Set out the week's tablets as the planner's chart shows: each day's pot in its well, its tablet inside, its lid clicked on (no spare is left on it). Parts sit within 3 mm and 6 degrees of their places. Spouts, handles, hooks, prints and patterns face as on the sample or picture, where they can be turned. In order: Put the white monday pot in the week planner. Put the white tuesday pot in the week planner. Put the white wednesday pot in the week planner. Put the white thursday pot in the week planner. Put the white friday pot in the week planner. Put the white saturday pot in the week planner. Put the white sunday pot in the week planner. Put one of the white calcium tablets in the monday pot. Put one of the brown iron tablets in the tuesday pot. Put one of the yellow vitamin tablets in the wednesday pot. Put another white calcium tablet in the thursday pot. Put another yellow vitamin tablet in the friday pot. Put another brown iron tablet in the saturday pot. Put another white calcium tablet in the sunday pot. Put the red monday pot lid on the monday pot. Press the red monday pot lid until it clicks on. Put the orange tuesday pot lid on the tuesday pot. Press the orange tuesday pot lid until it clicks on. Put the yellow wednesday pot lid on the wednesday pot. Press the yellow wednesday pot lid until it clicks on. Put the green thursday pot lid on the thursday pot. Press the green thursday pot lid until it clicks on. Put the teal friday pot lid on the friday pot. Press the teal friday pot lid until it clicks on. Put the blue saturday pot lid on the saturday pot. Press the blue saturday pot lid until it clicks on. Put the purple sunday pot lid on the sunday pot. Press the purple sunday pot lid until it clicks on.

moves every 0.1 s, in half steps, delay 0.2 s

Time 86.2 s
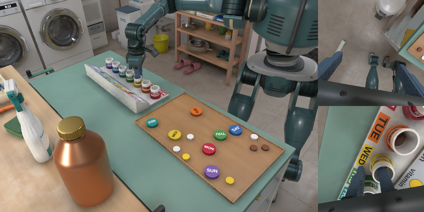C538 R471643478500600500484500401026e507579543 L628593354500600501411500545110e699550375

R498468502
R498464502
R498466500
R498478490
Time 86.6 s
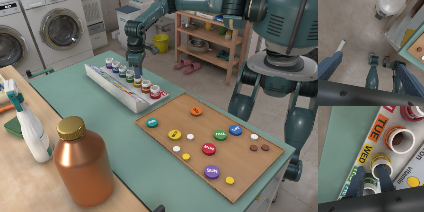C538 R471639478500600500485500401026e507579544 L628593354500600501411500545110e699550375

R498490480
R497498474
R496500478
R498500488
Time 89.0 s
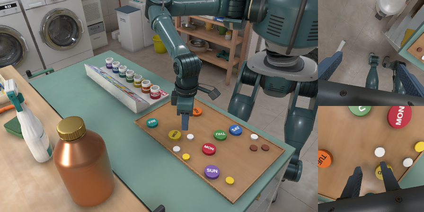C538 R514638398500600501485501401037e494563469 L628593354500600501411500545110e699550375

R503506493
hold
hold
hold
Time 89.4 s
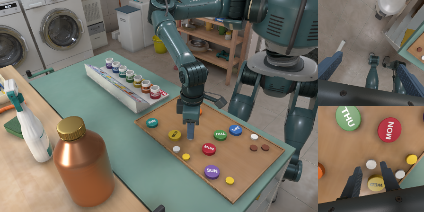C538 R517640393500600500484500401037e497565462 L628593354500600501411500545110e699550375

hold
hold
R498500502
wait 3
R500506500
R500514498
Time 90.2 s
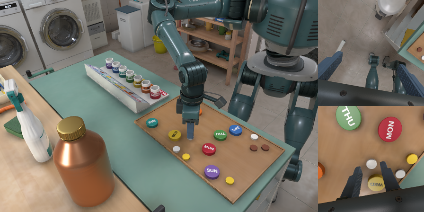C538 R516640394500600500485500401037e497565462 L628593354500600501411500545110e699550375

R500520498
R500520500
R500516500
R500510500
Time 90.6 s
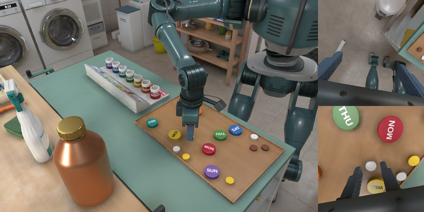C538 R516643394500600500485500401037e497566461 L628593354500600501411500545110e699550375

hold
hold
R500500500500500500496
hold
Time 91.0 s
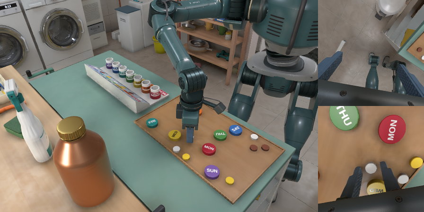C538 R516645394500600500485500401037e497567461 L628593354500600501411500545110e699550375

R500500500500500500496
hold
R500500500500500500496
hold
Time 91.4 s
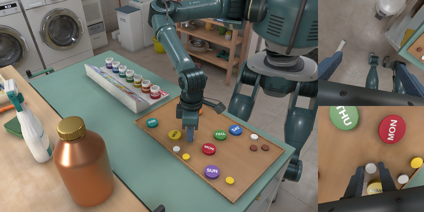C538 R516645394500600500485500401029e497567461 L628593354500600501411500545110e699550375

R500500500500500500496
hold
R500500500500500500497
hold
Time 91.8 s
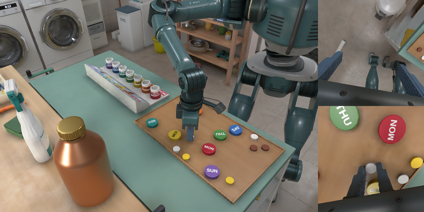C538 R516645394500600500485500401022e497567461 L628593354500600501411500545110e699550375

hold
R499482504500500500496
R492460512500500500509
R478438533
R460430559
R443438584500500500509
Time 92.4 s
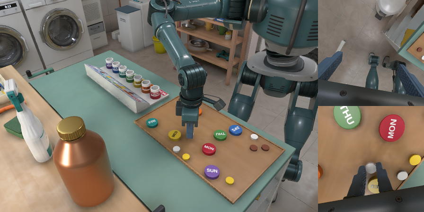C538 R516641395500600500485500401021e496565463 L628593354500600501411500545110e699550375

R431456605500500502500e474486621
R424478614
R423492619
R421500621502502500500
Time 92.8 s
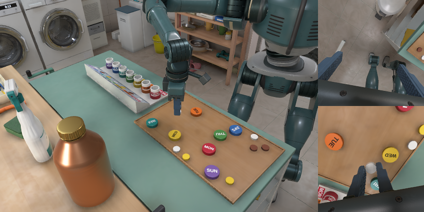C538 R505629411500600499485499401022e491561483 L628593354500600501411500545110e699550375

R421502621
R423502621
R423500621502500502500
R423500621
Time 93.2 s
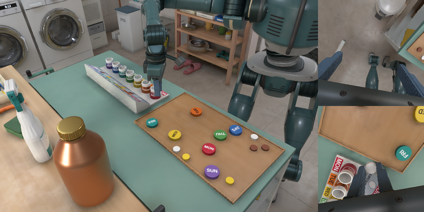C538 R490628436501600499484499401022e491567511 L628593354500600501411500545110e699550375

R423500621
R425500618e542538571
R428502614
R439508595
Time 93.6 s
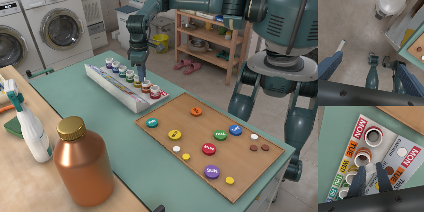C538 R474628461501600499484499401022e499574532 L628593354500600501411500545110e699550375

R451514575502502502500
R470520544
R485522519
R495514505
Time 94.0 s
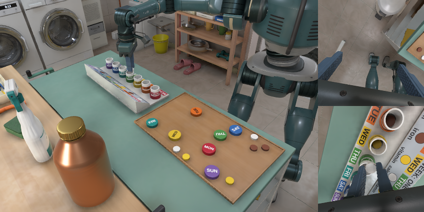C538 R462630482501600500484500401022e506579542 L628593354500600501411500545110e699550375

hold
hold
hold
hold
R502500498
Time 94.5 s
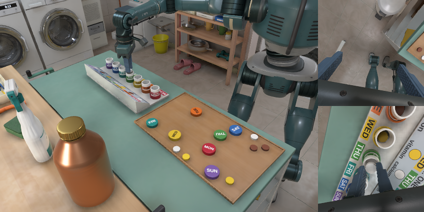C538 R460633485500600500484500401022e506580543 L628593354500600501411500545110e699550375

hold
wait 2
R500508500
R500514500
R500512500
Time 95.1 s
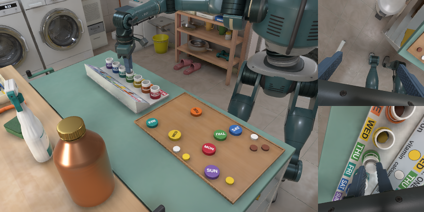C538 R460633484500600500484500401022e506580543 L628593354500600501411500545110e699550375

R500504500500500500510
R500500500500500500504
hold
hold
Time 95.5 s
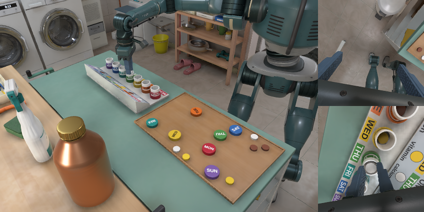C538 R460635484500600500484500401027e506579543 L628593354500600501411500545110e699550375

hold
hold
R503492495500498500500
R508484486500496500500
R517476460500492500500
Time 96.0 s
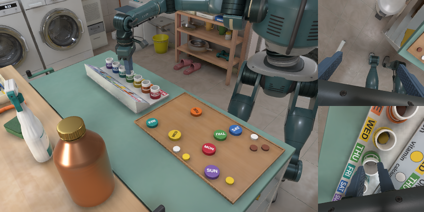C538 R460635484500600500484500401026e506579543 L628593354500600501411500545110e699550375

R530472433500486500503
R543474404500478500500
R553478386500474500500
R559488375500472500500
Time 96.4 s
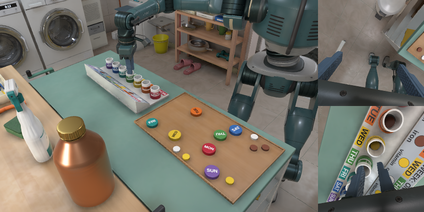C538 R465630474500600500492500400029e502576537 L628593354500600501411500545110e699550375

R561496372500472498500
R561500370498472498500e464462397
R561500370498470498500e471458390
R561500372498470500500e479460382
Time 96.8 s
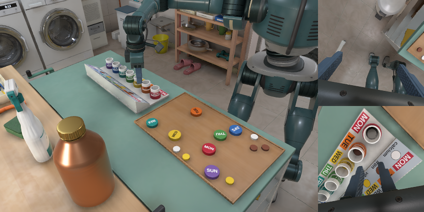C538 R475627451500600501509501400029e494571523 L628593354500600501411500545110e699550375

R561502372500472500500e490466374
R561508372500472498500
R561512372498472498500
R561522374498472498500
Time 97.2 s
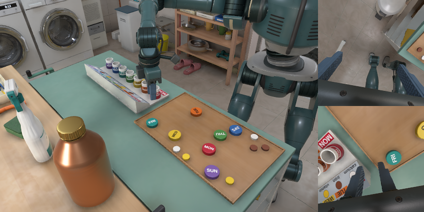C538 R487627424500600501530501405029e490563498 L628593354500600501411500545110e699550375

R561530374500470498500
R561536374500470498500
R560538378498472500500
R549536397498478500500
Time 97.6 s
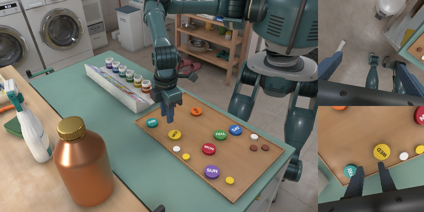C538 R500631398500600501549501413029e494562470 L628593354500600501411500545110e699550375

R538532421498482500500
R521524451498488500500
R508516476
hold
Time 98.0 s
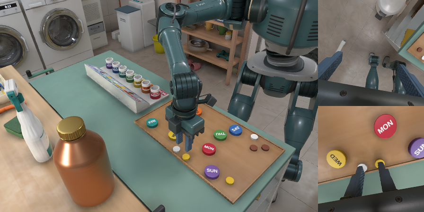C538 R510638375500600501564501423029e505568447 L628593354500600501411500545110e699550375

hold
hold
R500500500
hold
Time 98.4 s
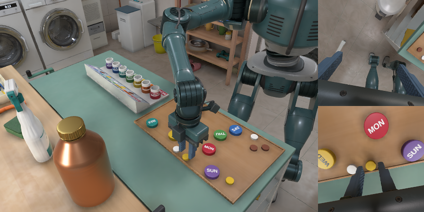C538 R511641372500600500565500424029e507569445 L628593354500600501411500545110e699550375

R500506500
R498512500
R498516500
R498516500
R498514500
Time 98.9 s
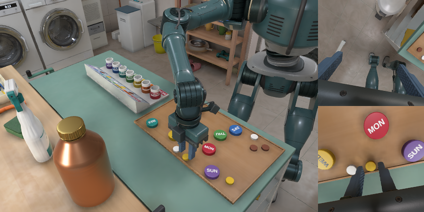C538 R511642372500600500565500424029e507570445 L628593354500600501411500545110e699550375

R500510500
R500504500
hold
R500500500500500498496
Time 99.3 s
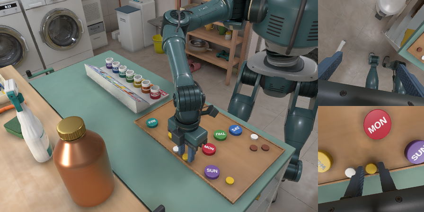C538 R511645372500600500565500424029e508571444 L628593354500600501411500545110e699550375

hold
R500500500500500500496
hold
R500500500500500500497
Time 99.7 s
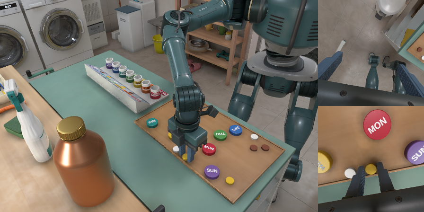C538 R511645372500600500565500424022e508572444 L628593354500600501411500545110e699550375

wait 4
R498500500
hold
hold
hold
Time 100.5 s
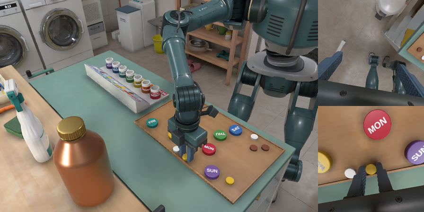C538 R511645372500600500565500424021e508572444 L628593354500600501411500545110e699550375

R499488504500498500496
R494474511500498500509
R484456532500494500500e475468531
R470444557500488500500e460458559
R453436584500482500509
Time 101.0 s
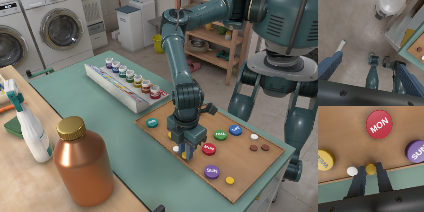C538 R510642373500600500566500425022e506570446 L628593354500600501411500545110e699550375

R442438609500478500500
R436450622502476500500
R434464625502474502500
R433482627502474502500
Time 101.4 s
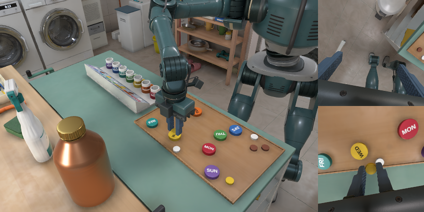C538 R500629393500600499576499435022e494561470 L628593354500600501411500545110e699550375

R433494627502474502500
R433500629502474500500
R435500627502474500500
R435500629502474500500
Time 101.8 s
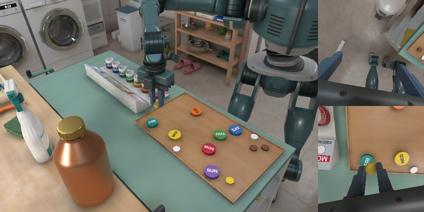C538 R489625417500600500586500448022e490562491 L628593354500600501411500545110e699550375

R435500627502476502500
R435500627500476502500
R435500627502474500500
R435500629502474500500
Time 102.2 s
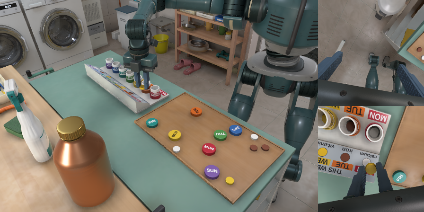C538 R476626444500600500594500465022e492568516 L628593354500600501411500545110e699550375

R437500626502474500500e540534570
R439502626502474502500e538536560
R439504620502476500500
R447516604502480500500
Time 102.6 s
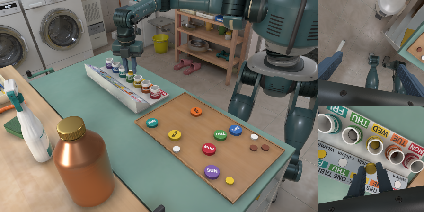C538 R462626470500600500599499483022e500575535 L628593354500600501411500545110e699550375

R459528581502482500500
R475534550500488502500
R488530525500494502500
R496518509
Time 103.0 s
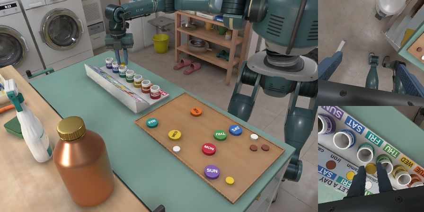C538 R451630494501600500600499500022e507579543 L628593354500600501411500545110e699550375

R498506500
hold
hold
hold
